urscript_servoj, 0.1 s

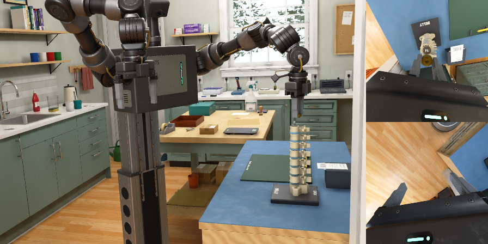R joints -32 138 34 104 -70 36 138, 481 -412 430, 0 0 -100, 0 100 0, 110. L joints 111 6 -125 57 -74 35 145, 657 174 323, 0 0 -100, -10 100 0, 27. Torso joints 915. Base. Camera 1450 -1097 577, -74 65 -18, 67 74 -5
servoj([-0.5583, 2.4168, 0.5981, 1.8184, -1.2268, 0.6257, 2.4137]) # right
rq_move(0) # right
servoj([1.9357, 0.1042, -2.1739, 0.9871, -1.2954, 0.6112, 2.5243]) # left
rq_move(193) # left
set_torso([0.915])
set_base([0.000, 0.000, 0.0000])

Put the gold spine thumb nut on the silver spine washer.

servoj([-0.5577, 2.4171, 0.5989, 1.8200, -1.2270, 0.6257, 2.4155]) # right
servoj([1.9331, 0.1211, -2.1510, 1.0274, -1.2945, 0.5826, 2.5527]) # left
rq_move(255) # left
set_base([0.000, 0.000, -0.0004])
